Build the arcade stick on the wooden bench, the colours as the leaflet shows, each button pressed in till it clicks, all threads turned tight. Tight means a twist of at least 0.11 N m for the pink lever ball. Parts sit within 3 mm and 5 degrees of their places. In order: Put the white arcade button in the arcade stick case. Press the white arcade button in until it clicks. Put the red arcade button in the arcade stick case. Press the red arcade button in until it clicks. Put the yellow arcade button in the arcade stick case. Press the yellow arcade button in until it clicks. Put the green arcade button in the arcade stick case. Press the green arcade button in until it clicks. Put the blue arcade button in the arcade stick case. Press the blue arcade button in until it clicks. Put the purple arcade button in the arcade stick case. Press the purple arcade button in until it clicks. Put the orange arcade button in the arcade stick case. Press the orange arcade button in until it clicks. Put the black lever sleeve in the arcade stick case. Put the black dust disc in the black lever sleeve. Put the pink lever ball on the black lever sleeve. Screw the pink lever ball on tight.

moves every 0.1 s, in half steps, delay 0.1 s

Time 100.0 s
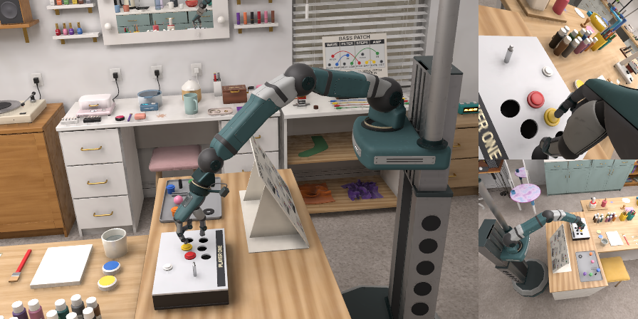C524 R455700566515599507411516458024t515520624i515574625m507545570e539596610

R498518501m500500502
R501520502m500500502
R501524502m500500501
hold
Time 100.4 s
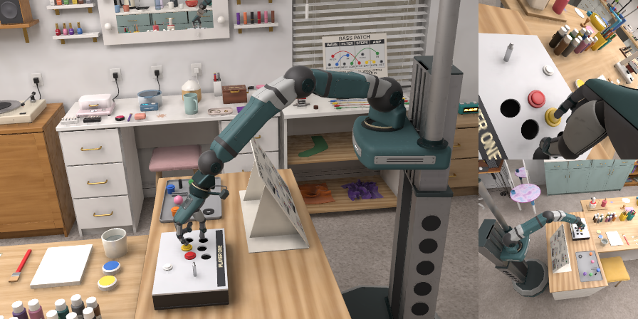C524 R455702566514599506411515458022t515520624i515571625m506544574e538598610

R505522504i499504501
Ri499505501
Ri499506502
R506516506t500499500i499508502
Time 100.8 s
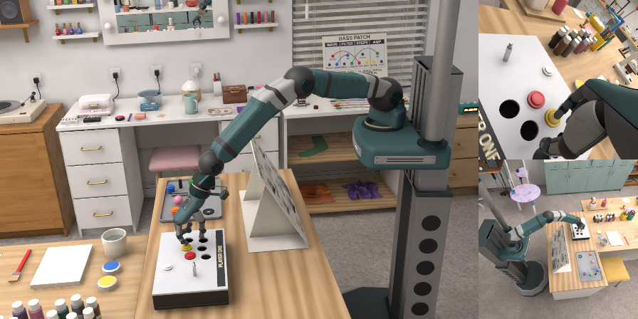C524 R454702566513599506410515458022t515520624i515570624m506544574e538598610

R505492516502502496500
R502466531502506496500i499509501
R495454561499512498500i500504500
R495460589497518502500i500498499
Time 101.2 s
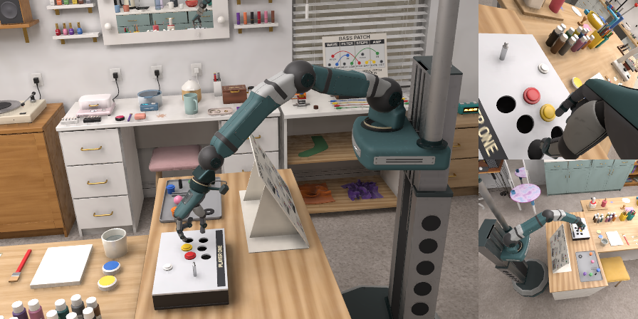C524 R455698570515599506410516460027t515519624i514579626m506544574e539594611

R495482608497524502500i500496499
R492502612497526502500
R491510615497524502500i500498500
R493512616495524503500
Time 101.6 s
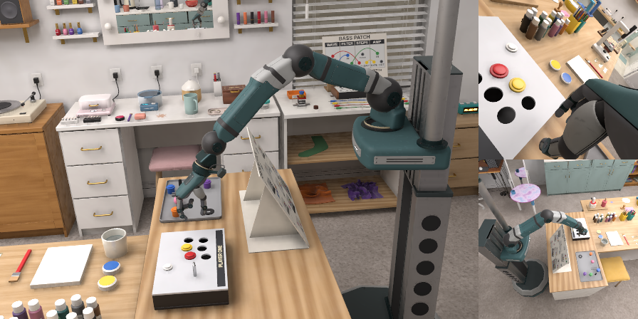C524 R454695592513599500404513476026t515519624i515576625m506544574e539584621

R493510616496526505500
R491512615495526503500
R491512615495526503500
R493512616496526505500
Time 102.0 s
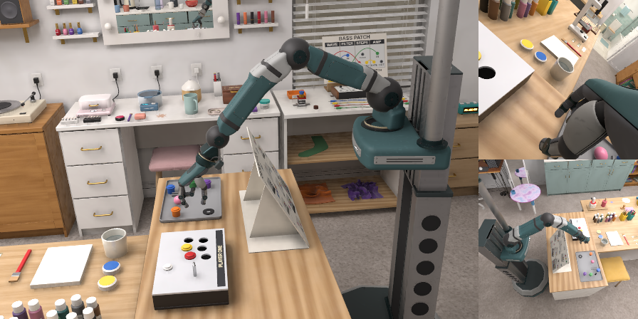C524 R452697615510599494401510494025t515519624i515575625m506544574e538582632

R494510615496524505500
R493510614498524504500
R494512615498526504500
R494512615496526505500
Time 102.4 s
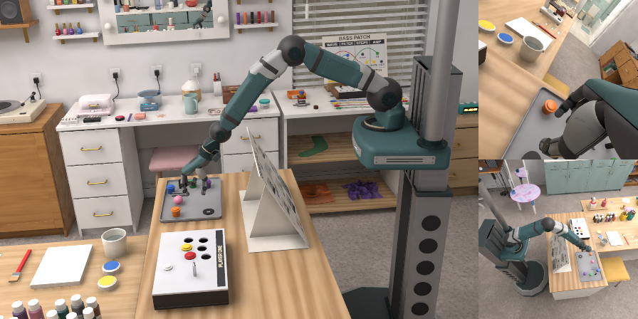C524 R450700638506599490401507513025t515519624i515575625m506544574e537581643

R494512615497526507500
R494512615497524507500
R496512614498524504500
R494510615497524507500
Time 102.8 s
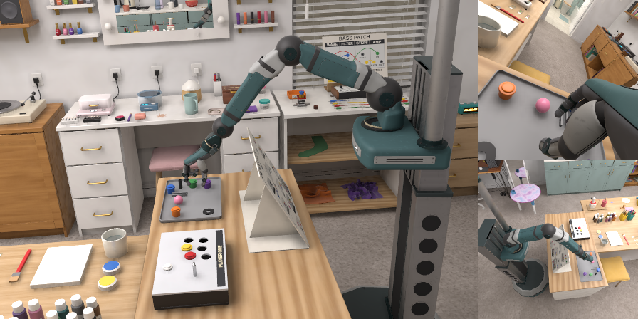C524 R449702662500599487405504531025t515519624i515575625m506544574e537584654

R494510615497524507500
R496512610497524507500
R497510593499520505500
R498508571499514503500
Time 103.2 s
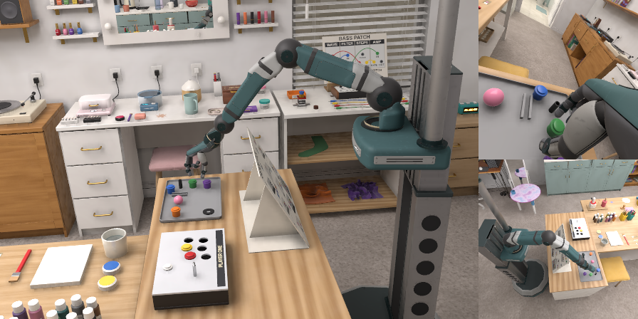C524 R448705684493599485412501547025t515519624i515575625m506544574e537588665

R499502540
R500502516
hold
hold
